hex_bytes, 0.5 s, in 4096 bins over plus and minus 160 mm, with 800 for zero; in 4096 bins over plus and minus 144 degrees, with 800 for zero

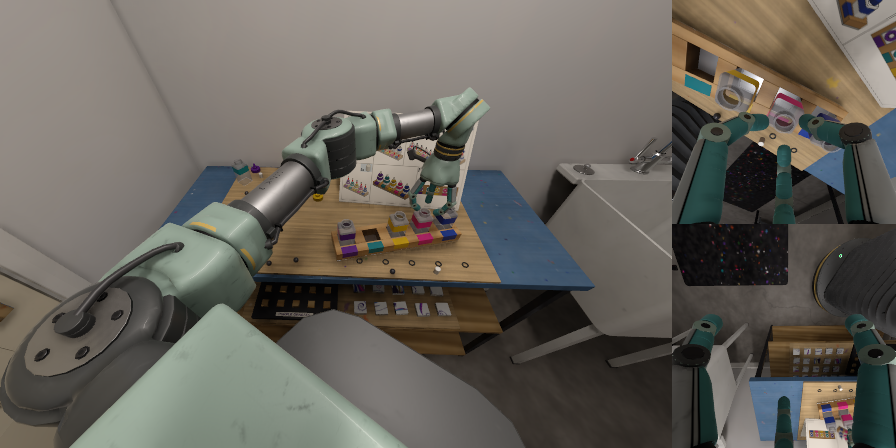R 519 280 -43, 0 100 0, -84 0 54, 142, tips 0 -82 147, 71 41 147, -71 41 147. L 251 419 458, 0 100 -5, 38 5 92, 40, tips 0 28 146, 24 -14 146, -24 -14 146. Base. Head 32 47. Camera 558, 0 73 68, 100 0 0

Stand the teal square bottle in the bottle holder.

8008008008008008000008008008008008008008008008008057F87E7800800800B5380080080080180080D800800800800800800800800
